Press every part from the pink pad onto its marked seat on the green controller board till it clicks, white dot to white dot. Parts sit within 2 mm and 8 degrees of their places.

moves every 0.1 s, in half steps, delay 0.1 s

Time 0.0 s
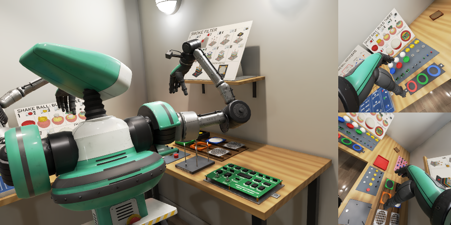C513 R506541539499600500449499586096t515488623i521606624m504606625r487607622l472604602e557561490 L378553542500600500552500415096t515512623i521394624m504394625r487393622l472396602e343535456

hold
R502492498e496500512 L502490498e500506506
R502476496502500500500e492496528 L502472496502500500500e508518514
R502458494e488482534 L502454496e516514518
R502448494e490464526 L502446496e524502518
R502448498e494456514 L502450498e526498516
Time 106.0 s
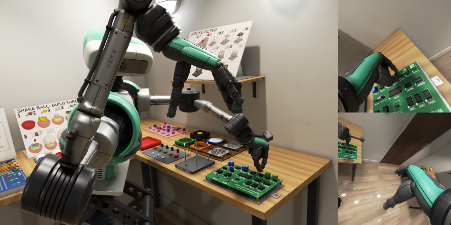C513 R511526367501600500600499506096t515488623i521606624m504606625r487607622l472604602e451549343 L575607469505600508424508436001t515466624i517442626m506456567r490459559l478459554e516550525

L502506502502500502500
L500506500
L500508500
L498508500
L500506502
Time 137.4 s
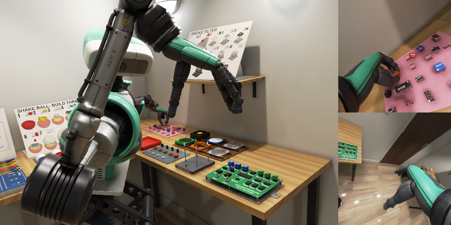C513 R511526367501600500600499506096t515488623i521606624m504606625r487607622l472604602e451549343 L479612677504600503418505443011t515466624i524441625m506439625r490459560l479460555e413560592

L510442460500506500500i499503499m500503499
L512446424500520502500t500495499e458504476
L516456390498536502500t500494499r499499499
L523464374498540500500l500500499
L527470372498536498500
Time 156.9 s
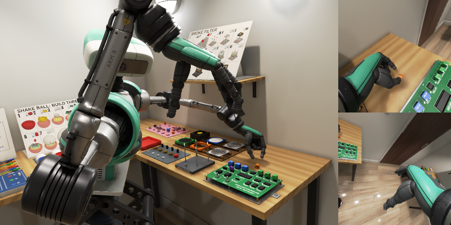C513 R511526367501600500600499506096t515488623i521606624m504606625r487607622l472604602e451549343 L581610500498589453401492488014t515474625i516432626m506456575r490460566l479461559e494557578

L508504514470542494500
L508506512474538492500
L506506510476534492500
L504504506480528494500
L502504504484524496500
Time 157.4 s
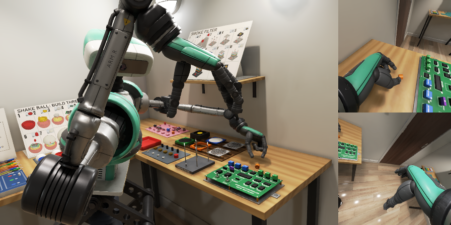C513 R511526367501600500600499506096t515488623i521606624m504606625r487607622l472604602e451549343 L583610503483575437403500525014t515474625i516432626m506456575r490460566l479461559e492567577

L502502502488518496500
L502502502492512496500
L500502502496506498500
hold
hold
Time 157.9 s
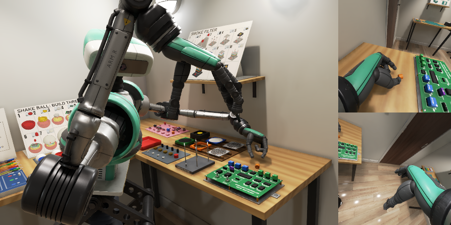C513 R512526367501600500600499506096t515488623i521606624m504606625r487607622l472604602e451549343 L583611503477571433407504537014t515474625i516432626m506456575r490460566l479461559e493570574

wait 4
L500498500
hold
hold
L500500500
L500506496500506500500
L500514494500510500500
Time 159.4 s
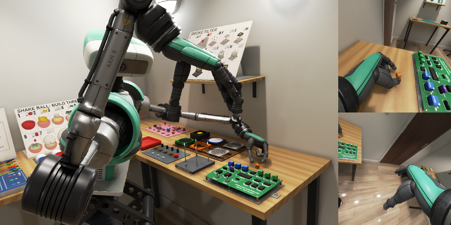C513 R511526367501600500600499506096t515488623i521606624m504606625r487607622l472604602e451549343 L582616500474571434409504541014t515474625i516432626m506456575r490460566l479461559e495572571

L496512492
L498510494
L498506496
L498504498
hold
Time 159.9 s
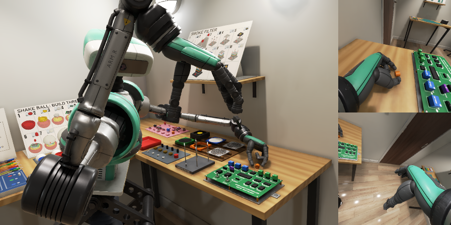C513 R512526367501600500600499506096t515488623i521606624m504606625r487607622l472604602e451549343 L581619498474571434409504541014t515474625i516432626m506456575r490460566l479461559e495573570

hold
Lt500496500i500503500
Lt500494500i500506500
Lt500494500
Lt500494500i500506500
Lt499495500i500506500
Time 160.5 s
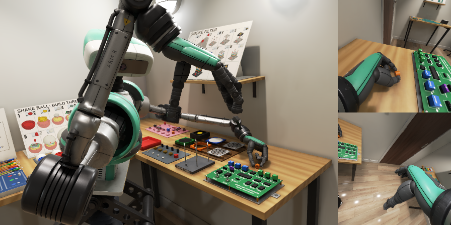C513 R511526367501600500600499506096t515488623i521606624m504606625r487607622l472604602e451549343 L581619498474571434409504541006t516468625i516437626m506456575r490460566l479461559e495573570

Lt500498499i500503499
Lt500494498i500506498m500500498r500500499l500500499
Lt501492497i501507497m500500497r500500497l500500497
Lt501491498i501508498l501500497
Lm500500497r500500497
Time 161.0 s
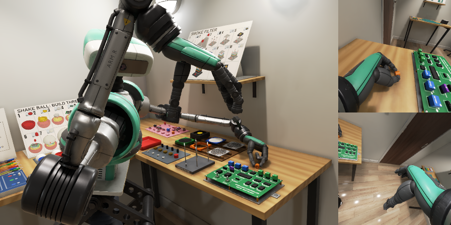C513 R511526367501600500600499506096t515488623i521606624m504606625r487607622l472604602e451549343 L581619498474571434409504541004t515467625i515439625m506456572r491460564l479461557e495573570

Lm500500497r500500497l501499498
Lm500500497l500500498
Lm500500497r499500497l500500498
hold
L500494498m500500497r500499498l500499498
L500490498
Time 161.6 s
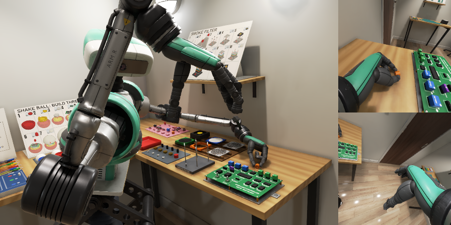C513 R511526367501600500600499506096t515488623i521606624m504606625r487607622l472604602e451549343 L581618498474571434409504541004t515466625i515439626m506456567r490460559l479460553e495573571

L500484500502500498500m500500497l500499499
L498482500506500496500r499499499
L498484498512500494500
L498488496516500492500
L498488496522500490500
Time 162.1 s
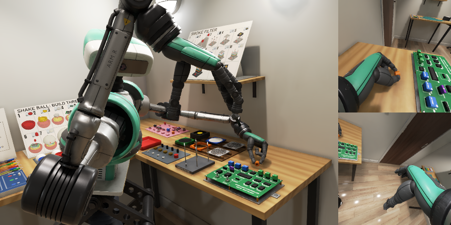C513 R511526367501600500600499506096t515488623i521606624m504606625r487607622l472604602e451549343 L581615498477577440409505541004t515466625i515439626m506456564r490458558l478459552e495570573

L498488496528500486500
L496486494534500484500
L496488492538500482500t500494498i501506498m500500501
L496488492540500480500t500496498i501504498m500500502r500500501l500500501e512450504
L494490492544500478500r500500502
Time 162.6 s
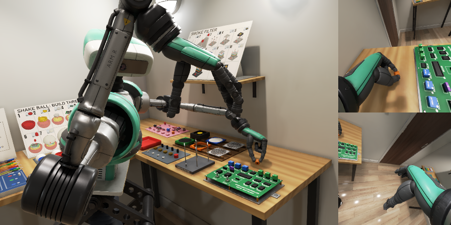C513 R511526367501600500600499506096t515488623i521606624m504606625r487607622l472604602e451549343 L581612498491594468410506543003t515466624i516440625m506456565r490458558l478459553e497559575

L494492492546500478500m500500502l501501502
L494496490548500478500t500495499i500505499
L496500490548500476500t500494499i500506499
L496502490548500476500t501493498m500500499r500500499l500499499
L496506492548500476500i501508498
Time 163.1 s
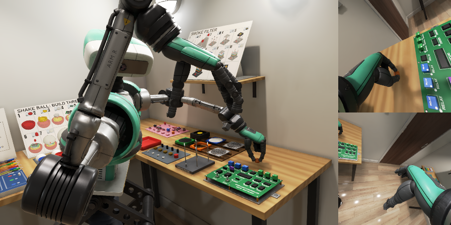C513 R511526367501600500600499506096t515488623i521606624m504606625r487607622l472604602e451549343 L580612497513599511411506546002t515465624i515440626m506456567r490459560l479460554e502552570

L496510492546500478500m500500498r500499498
L496512492542500480500t500493498l500500499
L496514492540500480500e524496460
L496514494536500482500t500495499i501505499e522496460
L498512496532500484500t500494499i501505498m500500501
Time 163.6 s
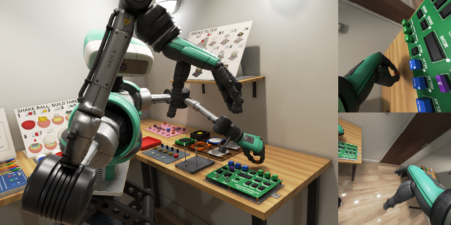C513 R512526367501600500600499506096t515488623i521606624m504606625r487607622l472604602e451549343 L580614496530585544412506548002t515465624i516440626m506456565r490458558l478459553e507551562

L498512496526500488500t501495499r500500501l501500501
L498510496520500490500t500495499i500504499m500500502
L498506498514500494500r500501502l501500502
L498504500508500496500
Lm500500501
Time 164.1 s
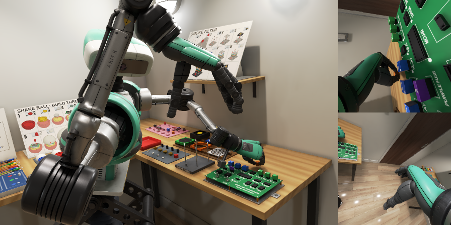C513 R512526367501600500600499506096t515488623i521606624m504606625r487607622l472604602e451549343 L580616496537571560413505549002t515465624i515440626m506456567r490459560l479459554e511553554

hold
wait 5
L500500500
L500502500
L500504500
L500504500
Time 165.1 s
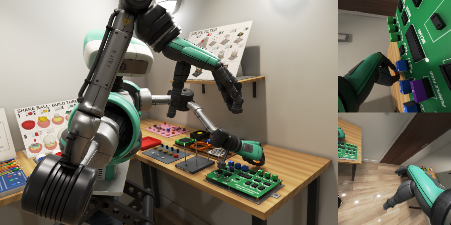C513 R511526367501600500600499506096t515488623i521606624m504606625r487607622l472604602e451549343 L580617496538571560413505549002t515465624i515440626m506456568r490459560l479459555e511553554

L500504500
L500504500
L498504500
L498504500
L500504500
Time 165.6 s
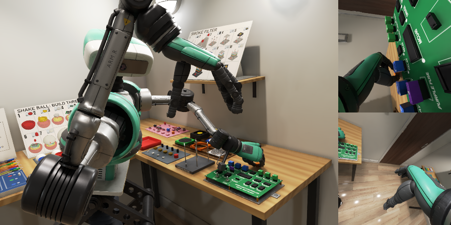C513 R511526367501600500600499506096t515488623i521606624m504606625r487607622l472604602e451549343 L580618496538571560413505549002t515465624i515440626m506456568r490459560l479459555e511554554

L500504500
L500504500
L500504500
L500504500t501496499l500501500
L500500500
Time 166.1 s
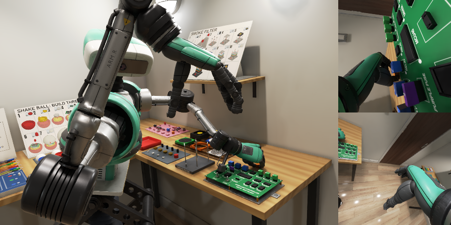C513 R511526367501600500600499506096t515488623i521606624m504606625r487607622l472604602e451549343 L580619496538571560413505549002t514465624i515440626m506456568r490459560l479459555e511554553

hold
hold
hold
hold
hold
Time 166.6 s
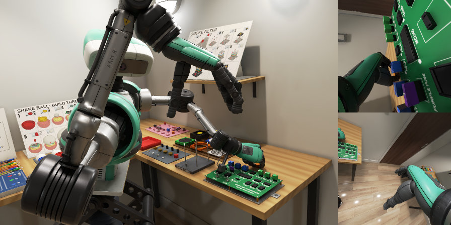C513 R511526367501600500600499506096t515488623i521606624m504606625r487607622l472604602e451549343 L580619496538571560413505549002t514465624i515440626m506456568r490459560l478460555e511554553

Lt503497499
Lt501499499i500502499
Lt499500500i500499500
Lt500501500
Lt500502500i500498500
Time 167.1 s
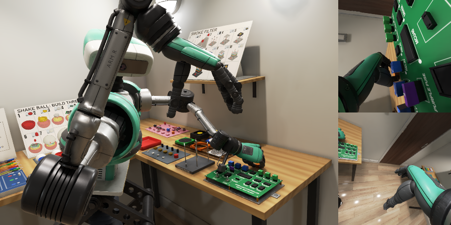C513 R511526367501600500600499506096t515488623i521606624m504606625r487607622l472604602e451549343 L580619496538571560413505549004t514466624i515439626m506456568r490459560l478460555e511554553

Lt500502500i499498500
Lt500503500i499497500
hold
Li500499500
Lt501506500i500495500m500500502r500500502l500500502
Ll501501502
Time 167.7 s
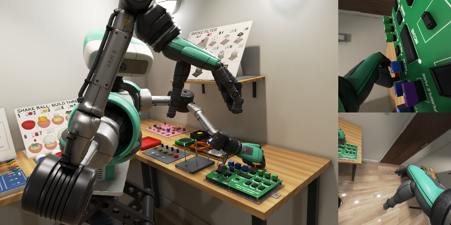C513 R511526367501600500600499506096t515488623i521606624m504606625r487607622l472604602e451549343 L580619496538571560413505549010t514470624i515435626m506456568r490459561l478460555e511554553

Lm500500502r500500502l501501504
Lt502503500m500500502r500500502
Lm500500502r500500502
Lt502502501m500500502r500500502
L496496498t502502501m500500502r500500502l500500501
L494492494
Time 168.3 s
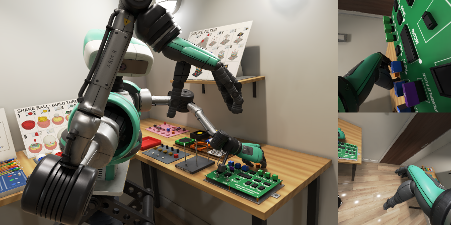C513 R511526367501600500600499506096t515488623i521606624m504606625r487607622l472604602e451549343 L580619496538571560413505549016t514474624i515431626m507456572r490459564l479461559e511554553

L494488492m500500502r500501501
L494484488t500499500
L492478488t499500500
L492472488
L496476492498498502500
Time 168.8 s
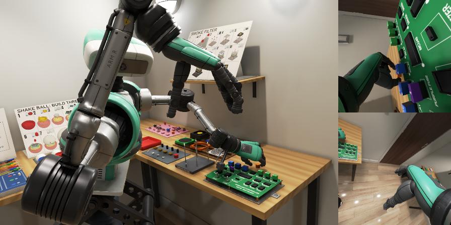C513 R512526367501600500600499506096t515488623i521606624m504606625r487607622l472604602e451549343 L578615493538571560413505549017t515476625i515431626m507456574r490460566l479461560e511552553

L500486498492494504500
L504490506480488506500
L506488512470482510500
L508484514462476512500
L508482516454472514500e486500530
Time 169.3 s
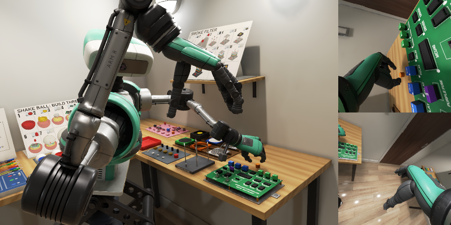C513 R512526367501600500600499506096t515488623i521606624m504606625r487607622l472604602e451549343 L578611494527582550408507538017t515476625i515431626m507456574r490460566l479461560e510553557

L510480518450472516500
L510480520450470516500
L508484518454472516500
L508486516460476514500
L506490512472482510500
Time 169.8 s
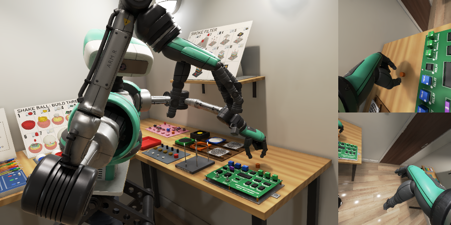C513 R511526367501600500600499506096t515488623i521606624m504606625r487607622l472604602e451549343 L580607497504599513400503509017t515476625i515431626m507456574r490460566l479461560e505555565

L502494508482488506500
L502496504490494502500
hold
hold
L498500500500500500500
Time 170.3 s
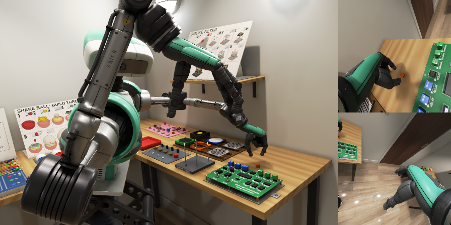C513 R511526367501600500600499506096t515488623i521606624m504606625r487607622l472604602e451549343 L580606498500600500400500501017t515476625i515431626m507456574r490460566l479461560e504556567

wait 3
L500482500
L500466500
L500462502e502478502
L500470500
L500482500
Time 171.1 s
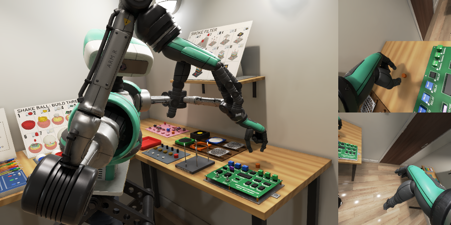C513 R511526367501600500600499506096t515488623i521606624m504606625r487607622l472604602e451549343 L580600498500600500400500501017t515476625i515431626m507456574r490460566l479461560e504552567

hold
hold
hold
Lt500501500i500498500m500500501
Lt500508501i501489501m499499510
Lt500521501i501477501m498487533
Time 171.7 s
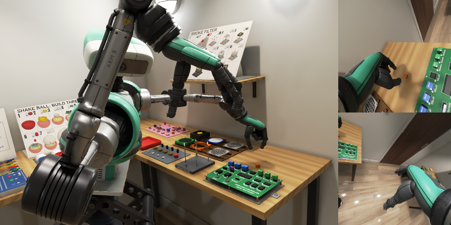C513 R511526367501600500600499506096t515488623i521606624m504606625r487607622l472604602e451549343 L580598498500600500400500501021t515478625i515427626m506456577r490460566l479461560e504552567

Lt500530499i504471499m498462546
Lt500527497i507477497m499444536
Li507487497m502457515
Lm502475502
Lm501490500
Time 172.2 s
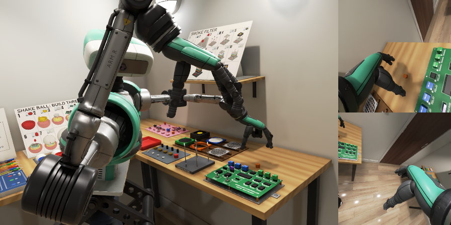C513 R511526367501600500600499506096t515488623i521606624m504606625r487607622l472604602e451549343 L580598498500600500400500501096t515511623i523395624m506401626r490460566l479461560e504552567

Lm500495500
L500502500t500495501i500510501m500508499
L500504500500498500500t500489501i500516501m500511499
L500506502500496500500t500487501i500515501m500511500
L500506502t500487500i500513500m500511500
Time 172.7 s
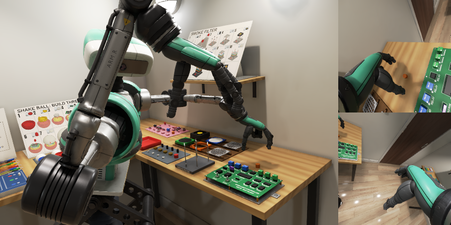C513 R511526367501600500600499506096t515488623i521606624m504606625r487607622l472604602e451549343 L580599498500600500400500500079t515501624i524410625m506405625r490460566l479461560e504552567

L502506500500496498500t500488500i500513500m500512500
L502506500500496498500t500488500i500512500m500512500
L500506502500496498500t500488500i500512500m500512500
L500506502t500489500i500511500m500512500
L500506500500496500500t500490500i500505500m500512500
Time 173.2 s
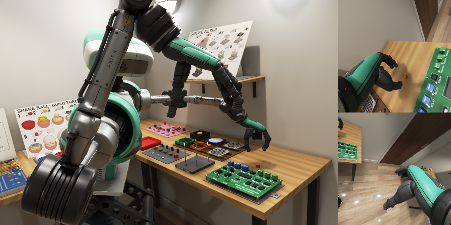C513 R511526367501600500600499506096t515488623i521606624m504606625r487607622l472604602e451549343 L581601498501600500400501497040t515483624i524429625m506425625r490460566l479461560e504553567

L500510500t500491500i500504500m500505500
L500514500t500497500m500504500
L500514500500500498500t500496500
L500514500t500497499i500502499m500503499l500500499
L500516500t500498500i501500500m500501500l500499500
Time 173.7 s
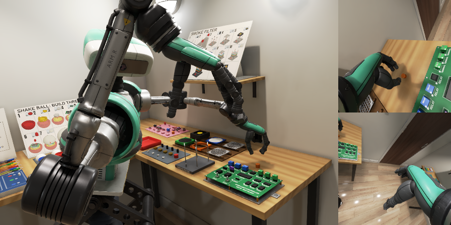C513 R512526367501600500600499506096t515488623i521606624m504606625r487607622l472604602e451549343 L581604498502600500400502495027t515475624i524433625m506432625r490460566l479461560e504555566

L500516500500498498500i500499500
L500516500
L500514500
L500514500l500501500
L500512500500500498500
